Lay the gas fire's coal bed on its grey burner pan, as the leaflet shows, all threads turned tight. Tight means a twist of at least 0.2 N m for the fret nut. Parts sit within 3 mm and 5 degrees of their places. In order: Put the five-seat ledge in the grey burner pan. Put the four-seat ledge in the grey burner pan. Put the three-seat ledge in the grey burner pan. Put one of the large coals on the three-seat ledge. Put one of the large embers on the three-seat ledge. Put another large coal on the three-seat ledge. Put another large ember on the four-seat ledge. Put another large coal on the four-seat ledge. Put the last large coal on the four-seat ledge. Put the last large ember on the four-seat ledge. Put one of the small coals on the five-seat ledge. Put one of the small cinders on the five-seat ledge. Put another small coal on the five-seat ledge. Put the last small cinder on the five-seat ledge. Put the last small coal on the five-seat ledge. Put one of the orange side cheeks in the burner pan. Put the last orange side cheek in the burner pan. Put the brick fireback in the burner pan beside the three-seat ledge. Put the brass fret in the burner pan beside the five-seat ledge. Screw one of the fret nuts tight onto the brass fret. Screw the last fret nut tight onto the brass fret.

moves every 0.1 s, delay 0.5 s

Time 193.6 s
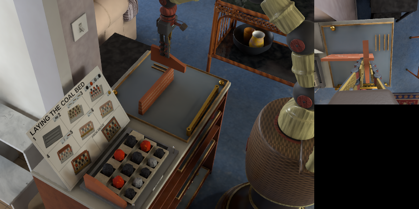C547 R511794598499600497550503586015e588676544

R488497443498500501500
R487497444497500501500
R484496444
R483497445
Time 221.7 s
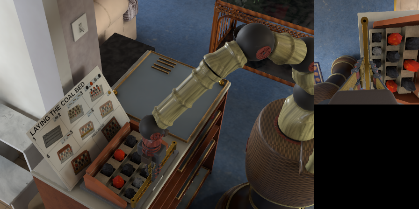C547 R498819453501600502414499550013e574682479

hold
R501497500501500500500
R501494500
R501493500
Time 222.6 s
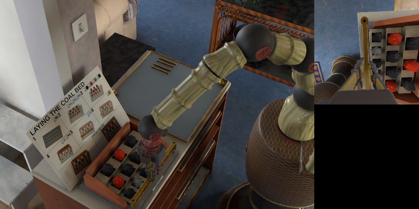C547 R498819453501600503414500550013e574682479

R500496501
R500497502501500500500
R499499502
R500500501
R501499501
R502499500
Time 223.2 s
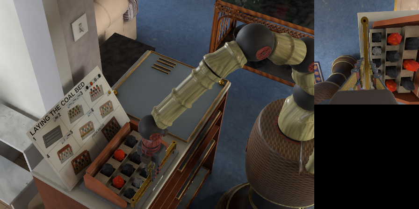C547 R498819453501600503414499550013e574682479

R503499500
R503499499
R502500500
R501501500
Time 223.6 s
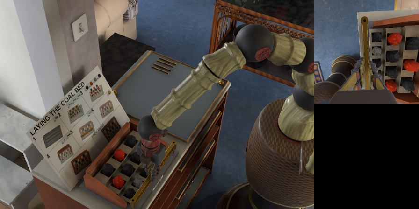C547 R498819454502600503414500550014e573683479

hold
hold
R501497500
R501494500501501500500
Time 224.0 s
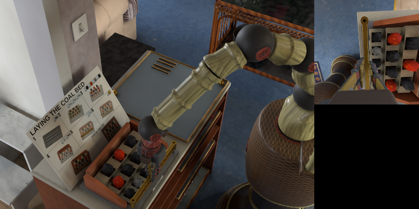C547 R498819453501600504414499550013e574682478

hold
R501493500501500500500
hold
hold
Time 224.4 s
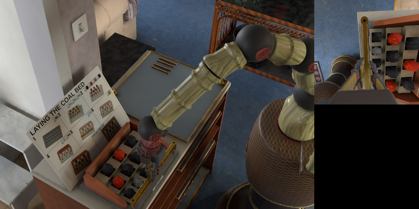C547 R498819453501600504414499550013e573683478

hold
R502496500
R502497499
R502499499
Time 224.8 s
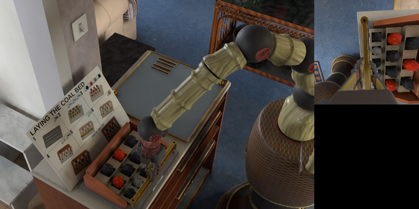C547 R498819453502600505414499550013e574682478

R502500499
R501499500
R500499500
R499499501
hold
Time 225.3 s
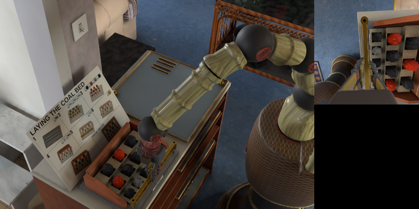C547 R498819453501600505414499550013e574682478

R499500501
R500501501
hold
hold
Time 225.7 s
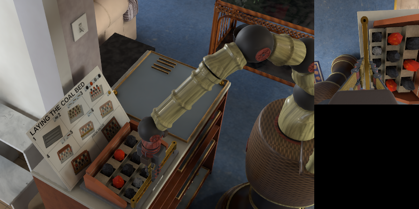C547 R498819453502600505414499550013e573683478

R501497500
R501494500501500501500
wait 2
R501494500
hold
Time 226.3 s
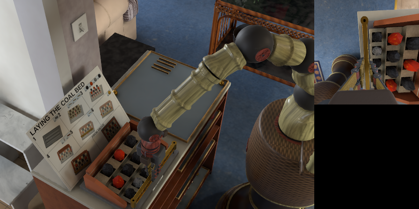C547 R498819453502600505414500550013e573683478

hold
hold
R500496502
R500497503
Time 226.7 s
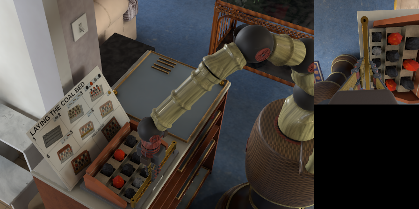C547 R498819453502600506414499550013e574683478

R500499502501501499500
R500499502501501500500
R501499501
R502499500
R503499500
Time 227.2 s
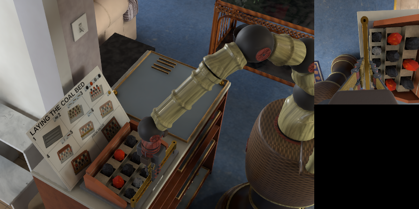C547 R498819453502600505414499550013e574682478

R503499499500500500500
R502500499
R501501500
hold
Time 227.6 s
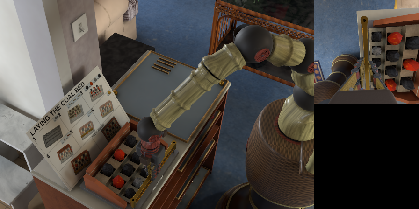C547 R498819454502600506414499550013e573683478

hold
hold
hold
hold
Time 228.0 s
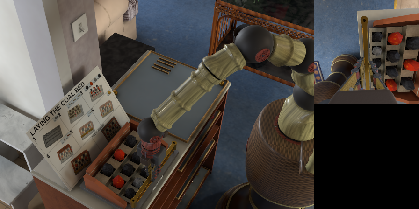C547 R498820453502600506414499550013e573683478

R501495500
hold
hold
R501495501
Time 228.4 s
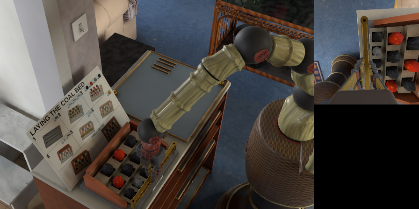C547 R498821453502600506414499550013e573683478

hold
R501496501
R501503500
R501510500
R501514500
R501512500501500500500
R501508500
R502504500
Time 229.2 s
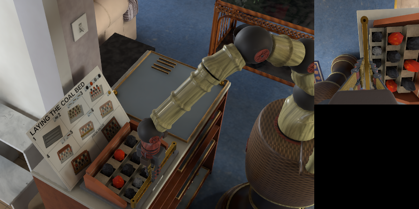C547 R498820453502600506414499550013e573683478

hold
R502497501500500500500
hold
hold
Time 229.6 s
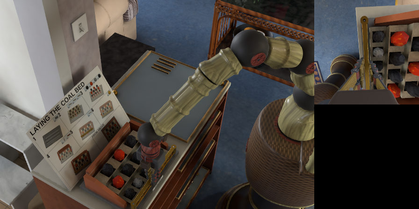C547 R498827453502600506414499550014e570687476

R501499501500500500510
R501499501500500500504
hold
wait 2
R502499500
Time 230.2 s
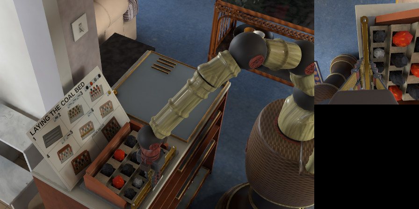C547 R498828453502600507414499550013e570688476

R502490501
R502475502
R500462511499498501500
R498458526499494500500
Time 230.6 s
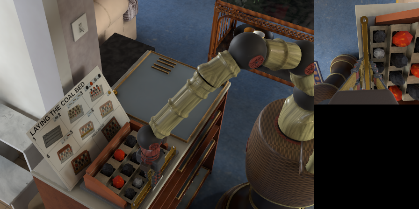C547 R498828453503600507414499550017e569688476

R495465541499489500500
R492477551499485500500
R492488556500483500500
R491493558500482500500
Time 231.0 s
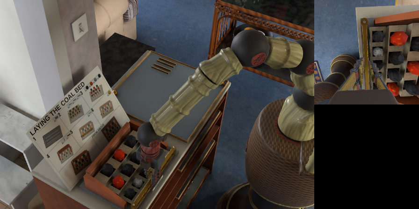C547 R498823454502600507414499550018e571686477

R492495558500482500500
R491496558500482500500
R489496557500482500500
R487497556500483500500
